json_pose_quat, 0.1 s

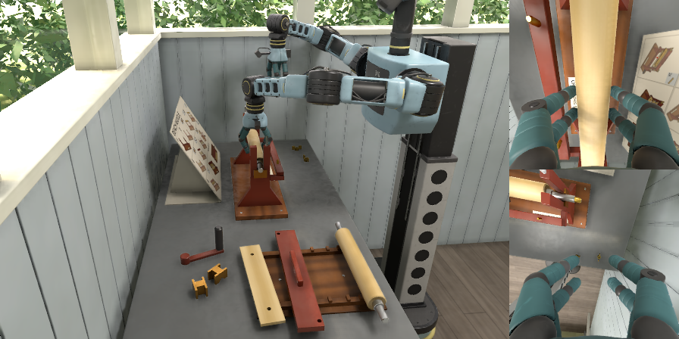R 400 -312 321, 0 0 -100, 18 -98 0, 39, tips 19 -28 130, 19 28 131, -19 28 131, -19 -28 131. L 514 -34 155, 0 0 -100, 100 0 0, 41, tips 19 27 131, 19 -30 131, -19 -30 131, -19 27 131. Base. Camera 629 1270 705, -8 -90 -44, -100 9 0
{"right": {"position": [0.400, -0.312, 0.321], "rotation": [0.002, -0.996, -0.089, 0.001], "gripper": 0.039, "thumb": [0.019, -0.028, 0.130], "index": [0.019, 0.028, 0.131], "middle": [-0.019, 0.028, 0.131], "ring": [-0.019, -0.028, 0.131]}, "left": {"position": [0.514, -0.034, 0.155], "rotation": [0.002, 0.705, 0.709, 0.000], "gripper": 0.041, "thumb": [0.019, 0.027, 0.131], "index": [0.019, -0.030, 0.131], "middle": [-0.019, -0.030, 0.131], "ring": [-0.019, 0.027, 0.131]}, "base": [0.000, 0.000, 0.000]}

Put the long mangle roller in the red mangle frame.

{"right": {"gripper": 0.040, "thumb": [0.019, -0.027, 0.130], "index": [0.019, 0.027, 0.131], "middle": [-0.019, 0.027, 0.131], "ring": [-0.019, -0.029, 0.131]}, "left": {"position": [0.513, -0.035, 0.156], "gripper": 0.053, "thumb": [0.019, 0.035, 0.131], "index": [0.019, -0.037, 0.131], "middle": [-0.019, -0.037, 0.131], "ring": [-0.019, 0.035, 0.131]}}
